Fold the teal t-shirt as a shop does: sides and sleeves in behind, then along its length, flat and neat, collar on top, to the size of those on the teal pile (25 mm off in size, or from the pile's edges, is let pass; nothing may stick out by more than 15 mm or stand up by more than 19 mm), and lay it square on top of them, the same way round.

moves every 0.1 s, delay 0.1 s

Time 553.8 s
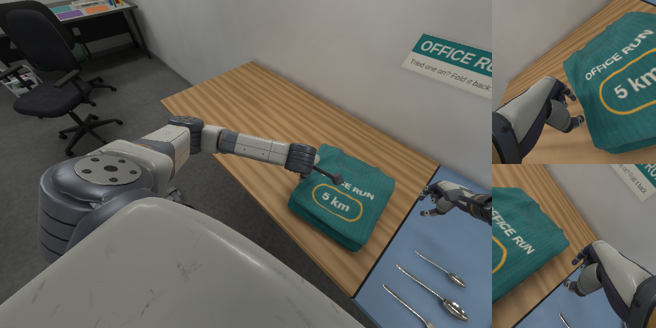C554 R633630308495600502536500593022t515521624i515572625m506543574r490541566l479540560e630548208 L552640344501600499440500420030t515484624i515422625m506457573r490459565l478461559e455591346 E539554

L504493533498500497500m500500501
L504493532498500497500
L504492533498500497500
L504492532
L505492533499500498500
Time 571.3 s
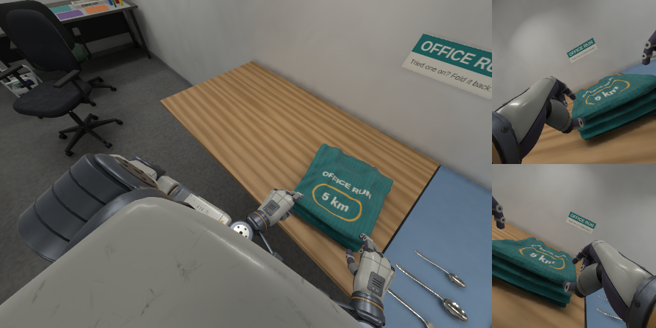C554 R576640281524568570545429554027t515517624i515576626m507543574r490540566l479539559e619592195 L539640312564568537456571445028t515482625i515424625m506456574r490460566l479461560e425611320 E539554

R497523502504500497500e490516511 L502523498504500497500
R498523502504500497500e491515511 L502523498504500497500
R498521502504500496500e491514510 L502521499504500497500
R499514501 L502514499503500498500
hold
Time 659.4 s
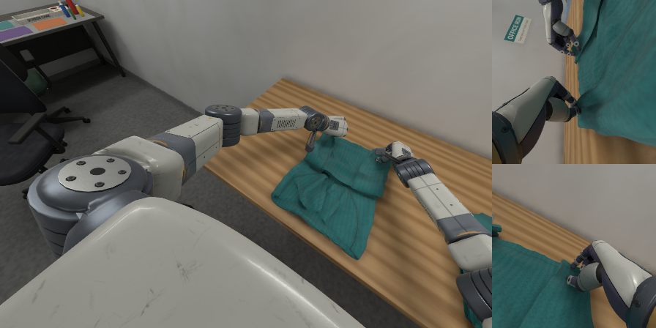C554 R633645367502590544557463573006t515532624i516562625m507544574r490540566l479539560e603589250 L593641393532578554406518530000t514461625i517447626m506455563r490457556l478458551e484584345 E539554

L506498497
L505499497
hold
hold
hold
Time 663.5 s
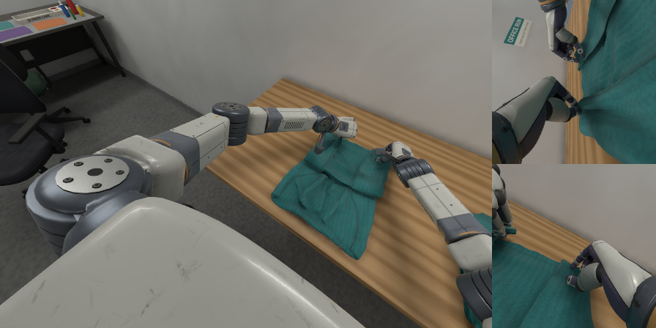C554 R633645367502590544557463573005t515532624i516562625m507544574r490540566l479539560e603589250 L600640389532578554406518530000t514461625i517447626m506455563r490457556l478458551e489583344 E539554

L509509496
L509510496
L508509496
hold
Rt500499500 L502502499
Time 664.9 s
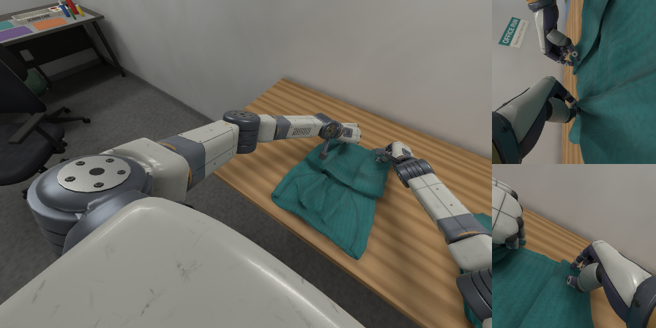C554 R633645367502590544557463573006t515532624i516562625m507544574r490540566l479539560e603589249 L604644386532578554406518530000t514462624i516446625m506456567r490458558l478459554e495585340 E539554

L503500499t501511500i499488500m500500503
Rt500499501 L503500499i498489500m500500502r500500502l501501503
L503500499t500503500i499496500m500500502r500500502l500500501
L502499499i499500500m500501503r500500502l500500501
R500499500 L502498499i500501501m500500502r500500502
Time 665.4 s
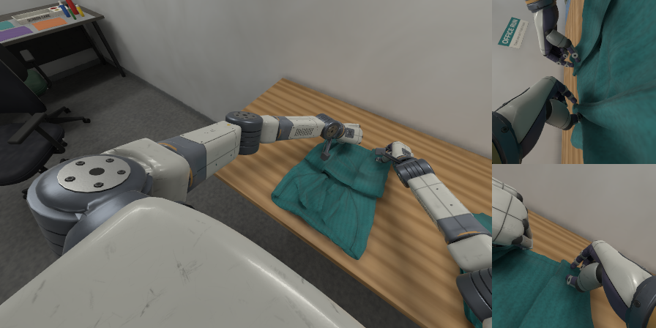C554 R633645367502590544557463573006t515532624i516562625m507544574r490540566l479539560e603589250 L606644386532578554406518530011t515471624i515434625m506457572r490459563l478461559e496585339 E539554

R500498500 L501497499m500500502r500500502
R500495499t500494500i499505500 L500494498t500502500i500499500
R500491499t500494500 L499491498r500501501
R500487498t500496500 L498488498r500501501e494490509
R499485498t500499500 L497486499
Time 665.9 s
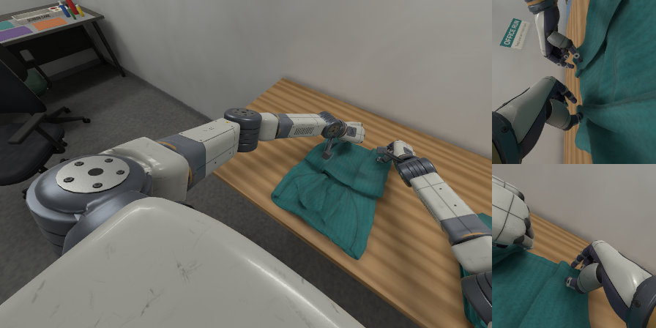C554 R633641366502590544557463573013t515527625i515566625m507544575r490540566l479539560e605588248 L606641385532578554406518530013t515473624i515434625m506457574r490460566l478461560e495582341 E539554

R499484496 L496484498
R498485495 L495485497
R497487492499500501500 L493487494498498501500
R495489489498500502500 L490488493494494503500
R493490485497500503500 L488489491492490504500
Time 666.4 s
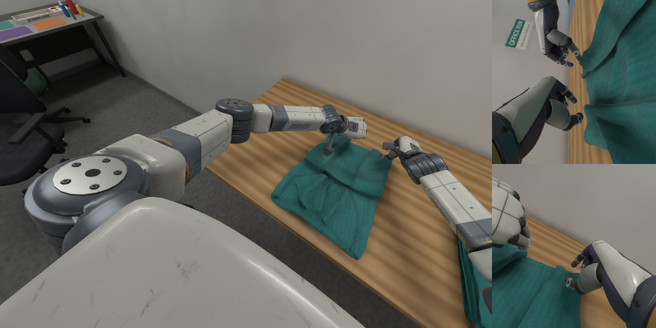C554 R632635363501590543558464574013t515527625i515566625m507544575r490540566l479539560e610586243 L603634383529580553405517527013t515473624i515434625m506457574r490460566l478461560e489580345 E539554

R491491483496500503500 L486491491491488505500
R491493482496500503500e513492484 L486492490490488505500
R490493482496499503500e512492485 L485492490490488505500
R490493482496499503500e511493485 L484492490491488505500
R490493482496500503500 L484492490491488505500
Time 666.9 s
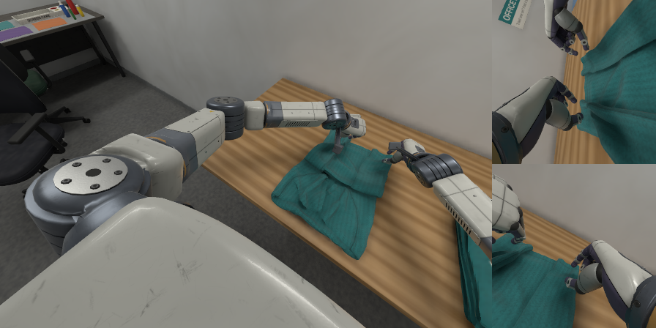C554 R627631354496593537559472576013t515527625i515566625m507544575r490540566l479539560e616583235 L594630378512589543401511504013t515473624i515434625m506457574r490460566l478461560e484579347 E539554

R491493482496500503500 L484493490490489505500
R491493482495500504500 L485492490490489505500
R490493482495500504500 L485493490490489505500
R489494481496500503500 L484493489491488505500
R488495480496500503500 L484494486491488503500
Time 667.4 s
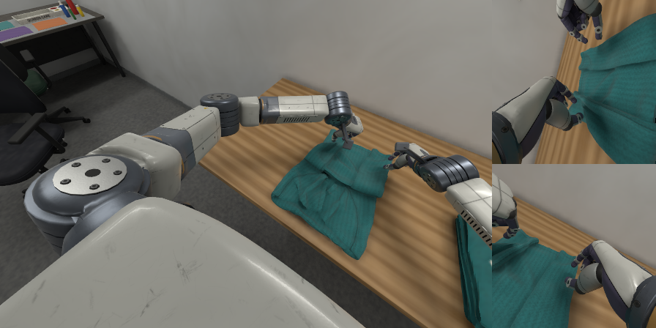C554 R622627345491595531560481577013t515527625i515566625m507544575r490540566l479539560e620581228 L586626372497596529401502483013t515473624i515434625m506457574r490460566l478461560e481578349 E539554

R487497479496500503500 L483495484490488499500
R486498478497500503500 L482498482490488496500
R484499477497499503500e506496484 L480499481490487495500e478506503
R483499477496499503500e506495485 L481499479491487495500
R483498477496500503500e505496486 L481499479491487496500
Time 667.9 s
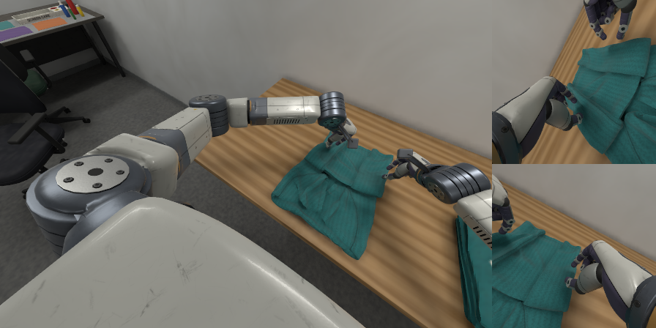C554 R614626333486596525561488578013t515527625i515566625m507544575r490540566l479539560e623580220 L577625362498599512408503462013t515473624i515434625m506457574r490460566l478461560e472580350 E539554

R483499477496500503500e504498486 L481499479491487496500
R484499477497500503500e503498486 L481499480490486495500
R483499478497500502500 L481499479490487495500
R483499478497500502500 L480500479490487495500
R483500477496500503500 L481499479491487495500
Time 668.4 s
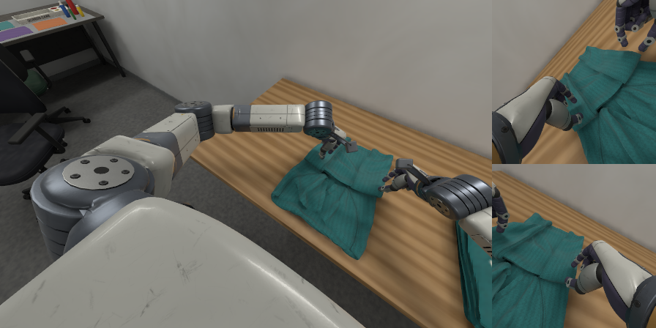C554 R606626323483596520562494579013t515527625i515566625m507544575r490540566l479539560e624579214 L568624352505600498418503443013t515473624i515434625m506457574r490460566l478461560e464584349 E539554

R484500477496500503500 L481500478491487496500
R483500477497499502500 L482501477492489496500
R483501477 L483503476494492497500
R482502477499500501500 L484504476497494498500
R482503477e501499485 L485505474498495498500
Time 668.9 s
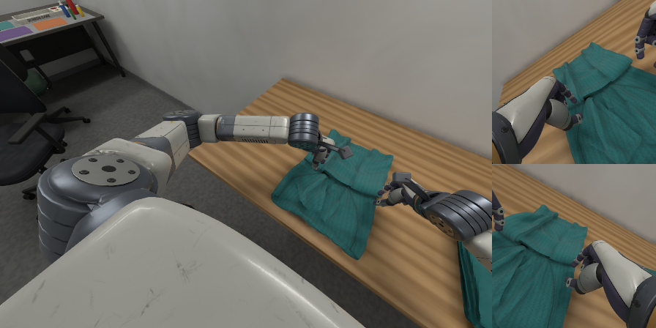C554 R597626310480597516561500579013t515527625i515566625m507544575r490540566l479539560e625580205 L559625339514598487431500428013t515473624i515434625m506457574r490460566l478461560e454590346 E539554

R482503477e501499486 L485505474498495498500
R482504476e500500485 L485505474497495498500
R481504476 L485505474497495498500
R481503477 L485505473498495498500e492508494
R485502482 L488504479499496498500
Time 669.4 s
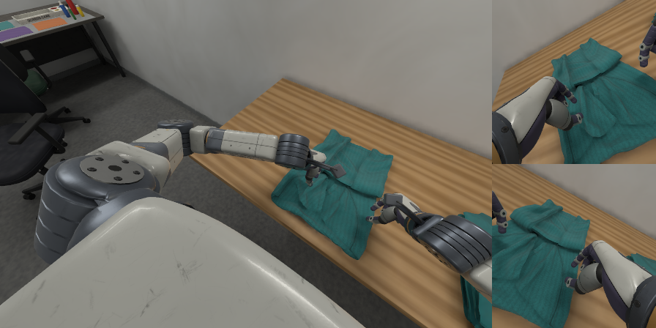C554 R589628299479597516561500579013t515527625i515566625m507544575r490540566l479539560e625580199 L552627328519597484437500423013t515473624i515434625m506457574r490460566l478461560e449594343 E539554

R493501490 L494502489499498499500
hold
hold
R500500501
L501500500500502500500t500505500i500494500
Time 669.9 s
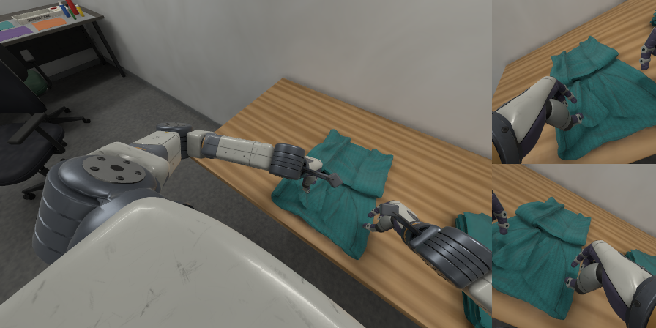C554 R586628296479597516561500579013t515527625i515566625m507544575r490540566l479539560e624580196 L550628323521597484439500421013t515473624i515434625m506457574r490460566l478461560e448596342 E539554

L504501499502507501500
L507502499504512502500
L510503498506516502500
L510503498506517502500
L509503498505517501500
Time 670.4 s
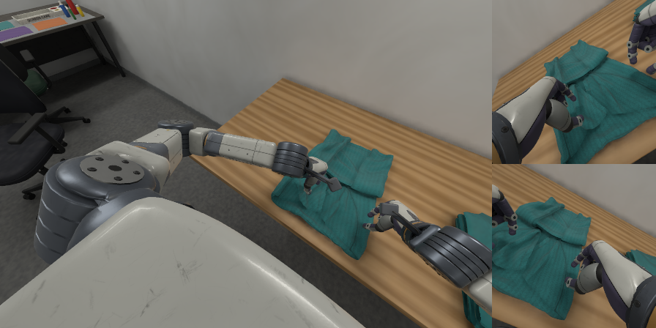C554 R586628296479597516561500579013t515527625i515566625m507544575r490540566l479539560e624580197 L553629323516598486426502433021t515478624i515428625m506457574r490460566l478461560e449595343 E539554

L509502498505516501500
L509503498505516502500
L509503498505517502500
L509503498505516502500
L509502498505516501500e508490506
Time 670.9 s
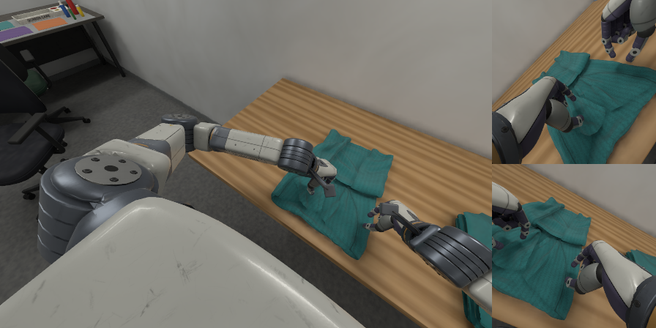C554 R586628296479597516561500579013t515527625i515566625m507544575r490540566l479539560e624580197 L557631322509599492409505459021t515478624i515428625m506457574r490460566l478461560e453591346 E539554

L509503497505516502500
L509503498505517501500
L506504497505517500500
L502505496505516499500
L500506495505516498500
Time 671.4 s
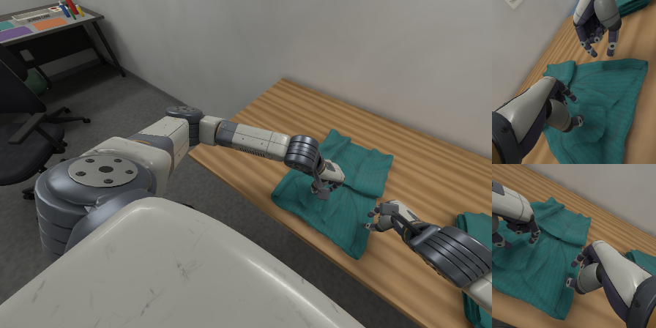C554 R586628296479597516561500579013t515527625i515566625m507544575r490540566l479539560e624580197 L561632321506600499401506487021t515478624i515428625m506457574r490460566l478461560e455587348 E539554

L500507495505516498500
L500507495505516498500
L500507495505516498500
L500507495504516497500
L500506495504516497500
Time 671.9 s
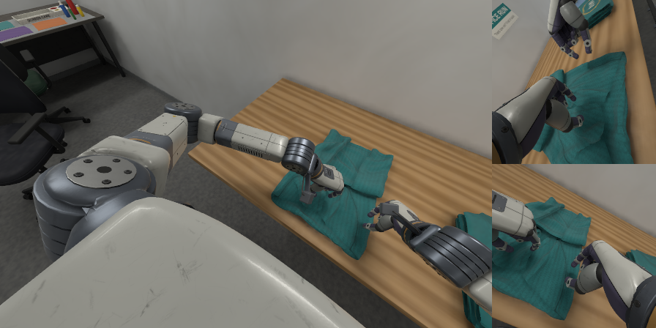C554 R586628296479597516561500579013t515527625i515566625m507544575r490540566l479539560e624580197 L561636318511599506402510516021t515478624i515428625m506457574r490460566l478461560e455585349 E539554

L500506495505516498500
L500507495505516498500
L501507495505516498500
L500507495504516498500e505490504
L500508496e504493503
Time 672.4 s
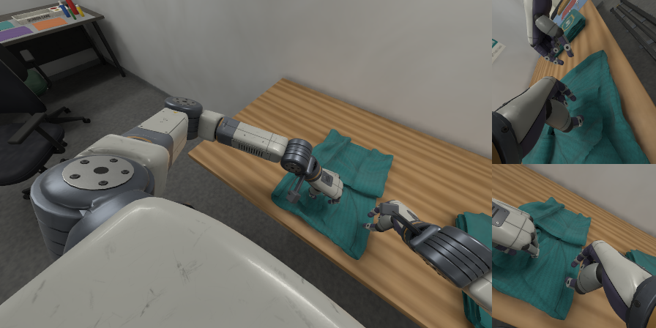C554 R586628296479597516561500579013t515527625i515566625m507544575r490540566l479539560e624580197 L561639316517598510410511543021t515478624i515428625m506457574r490460566l478461560e456582351 E539554

L500510499501504500500e503500500
L500511499500501500500e501505498
L500511500
L500508500
L500505500
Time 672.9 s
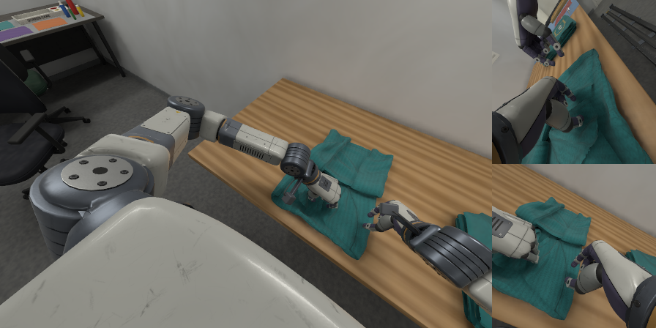C554 R586628296479597516561500579013t515527625i515566625m507544575r490540566l479539560e624580197 L561644316517598510412511547021t515478624i515428625m506457574r490460566l478461560e457583350 E539554

L500502500
L500503501
L499502501t500494499i500506499m500500499r500500499
L497501501499500499500t500496500i500505500m500499500r500500501
L496500502499500498500r500500501
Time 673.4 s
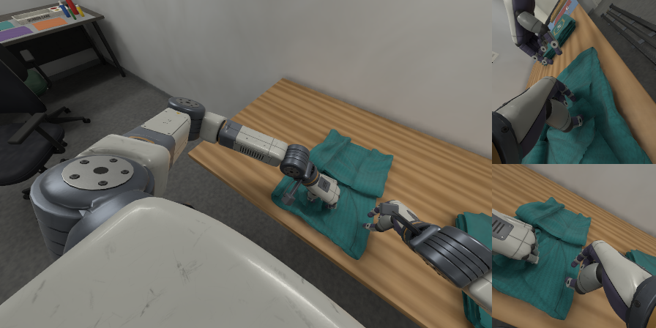C554 R586628296479597516561500579013t515527625i515566625m507544575r490540566l479539560e624580197 L561645316518598510412511547016t515474624i515432625m506457574r490460566l478461560e456583350 E539554

L497500502499500498500t501488497i501512497m500500499r500500499l501500499
L497500501499500498500t503473491i504526490m500500497r500500497l501500497
L497500501499500497500t504464484i506534483
L496500502498500497500t504473487i505524487m500500497r500500497
L497500502498500497500t503476488i504523488m500500497r500500497l501500498
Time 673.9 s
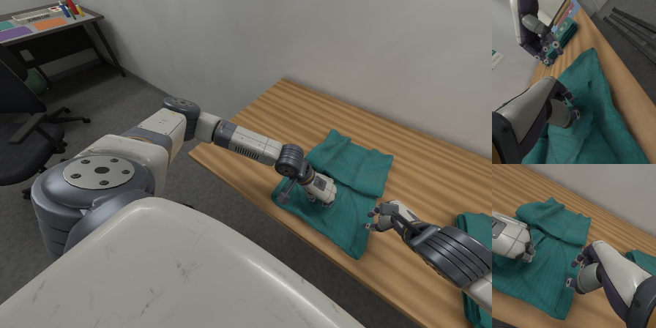C554 R586628296479597516561500579013t515527625i515566625m507544575r490540566l479539560e624580197 L560645317522597508413515546000t516460620i517445621m506456571r490460564l479461557e453583350 E539554

L497501502498500497500t503475488i504524488m500500497l501500498
L497501502498500496500t503475488i505525487m500500497r500500497l500500498
L496501502498500496500t503473487i505527486m500500497r500500497l500500498
L496500502498500497500t503472486i505528485m500500497l500500498
L497500501499500497500i506529484m500500497r500499497l500499498
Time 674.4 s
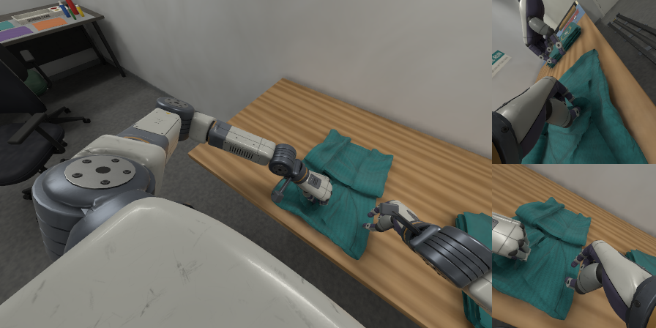C554 R586628296479597516561500579013t515527625i515566625m507544575r490540566l479539560e624580197 L558645317528596505414522546000t516459621i517445623m506456567r490460559l479460554e449583350 E539554

L498500501499500498500t504471485m500500497l500499498
L499501500499500498500t504470484i506530483
L499501501m500499498r500499499l500499499
hold
Lt504469484i506531482r499499499l500499499
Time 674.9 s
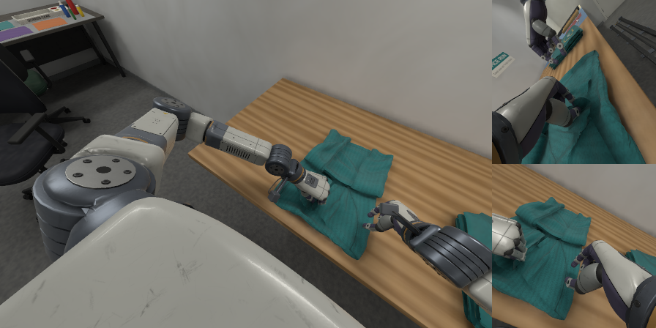C554 R586628296479597516561500579013t515527625i515566625m507544575r490540566l479539560e624580197 L557645318531595504415526545000t516459622i517445624m507455563r490459556l478458551e447583349 E539554

Lr499499499
L500500500r499498499
L500496500500500501500t504468483
L499492501i506532481
L498489502501500501500
L498489502501500501500
L498488502501500501500
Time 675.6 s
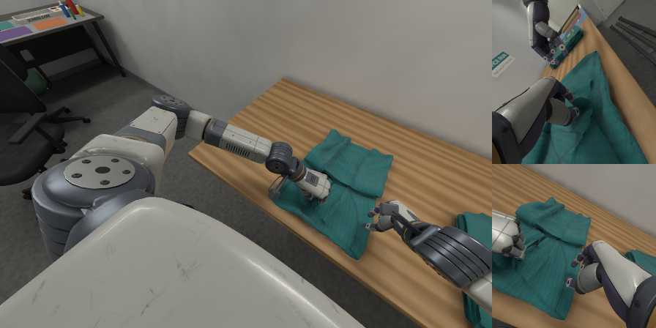C554 R586628296479597516561500579013t515527625i515566625m507544575r490540566l479539560e624580197 L557642318529596504414524545000t516459622i517445624m507455563r489457556l478458551e446581350 E539554

L498488502501500502500
L498489501
L498489501
L498489502500500501500
L498489502501500502500
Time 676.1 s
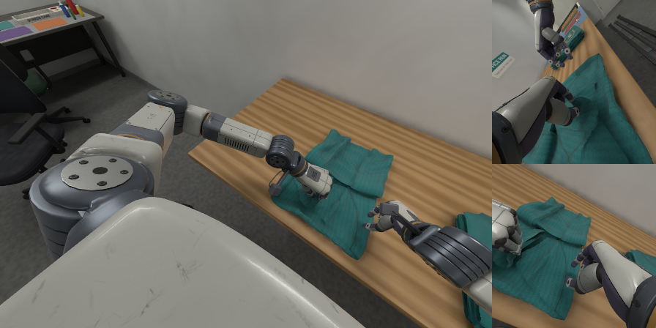C554 R586628296479597516561500579013t515527625i515566625m507544575r490540566l479539560e624580197 L556637319527596505414522546000t516459622i517445624m507455563r489457556l478458551e445578351 E539554

L499493501
hold
hold
L500500500
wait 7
R497501502500494498500t500498500i500502500 L498498504498500498500
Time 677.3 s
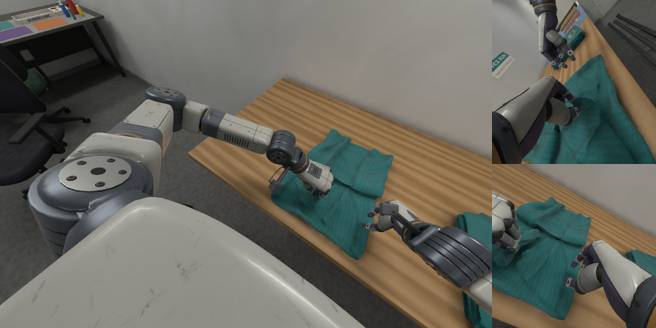C554 R586628296479597516561500579013t515527625i515566625m507544575r490540566l479539560e624580197 L555634320526596506413520546000t516459622i517445624m507455563r489457556l478458551e445577352 E539554

R494501504500488496500t500495500i500506500 L495495509497501496500
R493500506499485495500 L494494512496501494500
R492500506499485494500 L494494512496500494500
R492500506500485494500i500501500 L494494511496500495500
R492500505500485495500 L494494511496500495500e488494499
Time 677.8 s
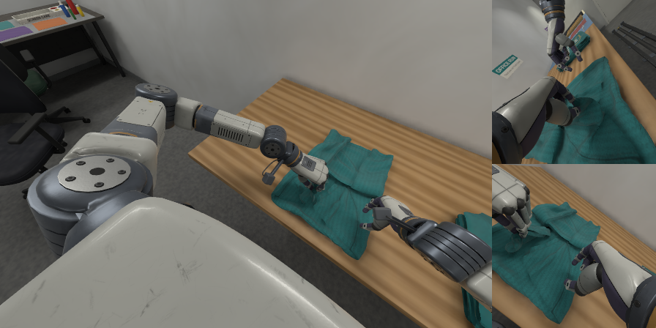C554 R583628298485598510541497591021t515522624i515572625m507544575r490540566l479539560e625579199 L553631324534594500416530545000t516459622i517445624m507455563r489457556l478458551e439574351 E539554

R493500505500486495500 L495494512496500495500e488494499
R493500506499486495500 L495495512496500495500
R492501506499485495500 L495494512496501494500
R492501507500485495500 L494495511496501494500
R491501506501485495500e502494509 L494496512496500495500
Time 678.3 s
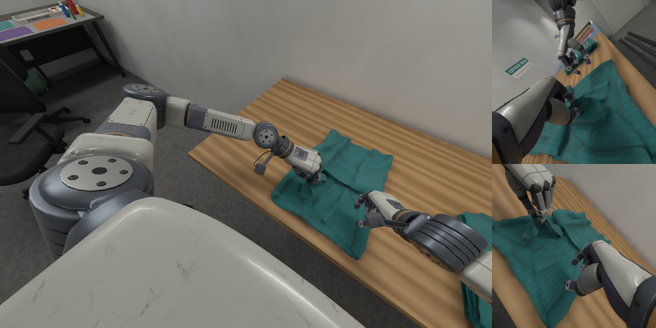C554 R579629301491599507517495598021t515522624i515572625m507544575r490540566l479539560e625577203 L550628330542590493419541543000t516459622i517445624m507455563r489457556l478458551e433575349 E539554

R491501507502485495500 L495497511497500496500
R491502507503486496500 L495498512497501496500
R491503508503486496500 L495498512497501495500
R490503507503486496500 L494499512497500495500
R490502508503485496500 L494499511497500496500
